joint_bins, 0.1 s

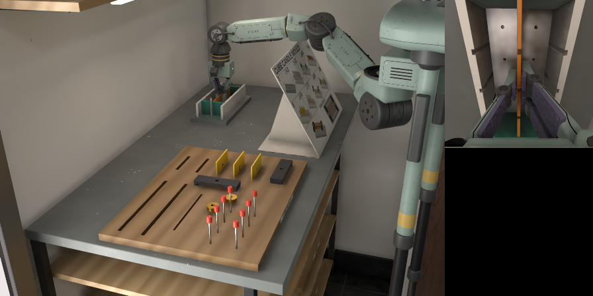R joints 40 117 -117 61 -53 82 -90, 855 -143 43, 1 0 -100, 98 20 1, 3. Torso joints 604. Base. Camera -126 1394 690, 49 -76 -42, -85 -53 -3

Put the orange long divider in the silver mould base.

128 128 128 128 128 128 128 39 128 128 128 128
